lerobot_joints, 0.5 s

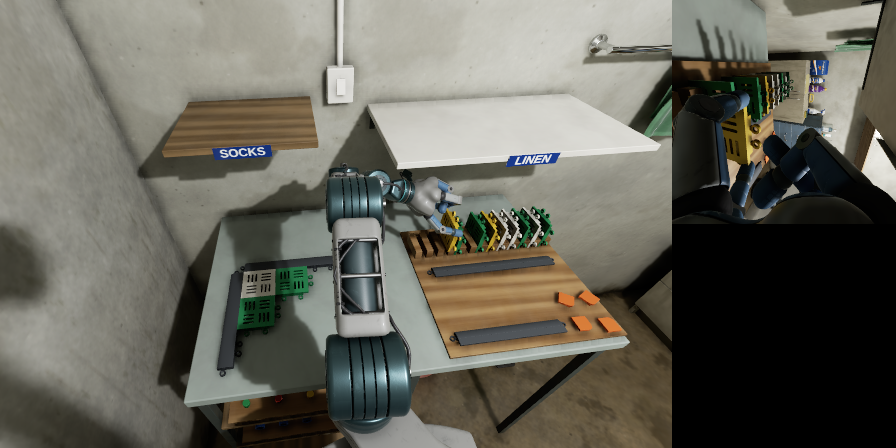R joints -29 35 54 72 75 14 82, 629 -278 1005, -3 -94 -34, -72 -22 66, 35, tips 0 -70 159, -23 0 96, 0 -16 125, -75 0 160. Torso joints 563. Base. Camera 23 151 1541, 73 -11 -67, -15 -99 0
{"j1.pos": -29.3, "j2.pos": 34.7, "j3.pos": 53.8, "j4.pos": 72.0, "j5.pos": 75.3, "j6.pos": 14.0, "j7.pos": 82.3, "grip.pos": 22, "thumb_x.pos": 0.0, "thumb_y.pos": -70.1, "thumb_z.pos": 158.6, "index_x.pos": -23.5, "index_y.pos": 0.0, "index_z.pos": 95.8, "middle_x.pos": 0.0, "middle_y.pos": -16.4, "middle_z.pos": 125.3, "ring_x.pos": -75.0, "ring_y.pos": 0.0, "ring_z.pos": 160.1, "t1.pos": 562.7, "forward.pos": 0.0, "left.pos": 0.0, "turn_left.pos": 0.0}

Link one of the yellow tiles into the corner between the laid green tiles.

{"j1.pos": -42.6, "j2.pos": 53.6, "j3.pos": 37.6, "j4.pos": 101.6, "j5.pos": 68.3, "j6.pos": 7.5, "j7.pos": 93.7, "grip.pos": 13, "thumb_x.pos": 0.0, "thumb_y.pos": -59.0, "thumb_z.pos": 159.4, "index_x.pos": -23.2, "index_y.pos": 0.0, "index_z.pos": 97.9, "middle_x.pos": 0.0, "middle_y.pos": -19.6, "middle_z.pos": 120.8, "ring_x.pos": -58.1, "ring_y.pos": 0.0, "ring_z.pos": 161.6, "t1.pos": 562.8, "forward.pos": 0.2, "left.pos": 0.0, "turn_left.pos": 0.0}
